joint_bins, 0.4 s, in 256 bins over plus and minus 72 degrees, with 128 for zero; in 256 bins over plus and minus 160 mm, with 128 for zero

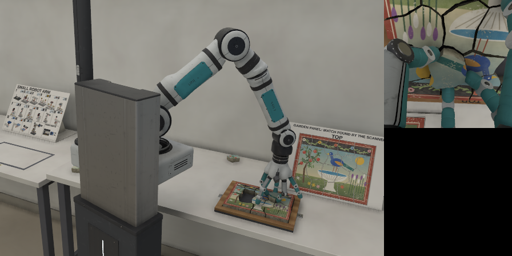R joints 41 40 110 1 30 -96, 435 -322 49, 0 1 -100, 59 81 1, 45, tips 0 -30 147, 89 -29 145, 18 25 147, -18 26 147, -96 -32 142. Torso joints 715. Base. Camera -769 -754 746, 77 54 -33, 59 -80 5

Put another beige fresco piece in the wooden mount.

128 128 128 128 128 128 75 128 120 131 128 128 128 132 134 131 124 134 130 128 128 128 128 128 128 128
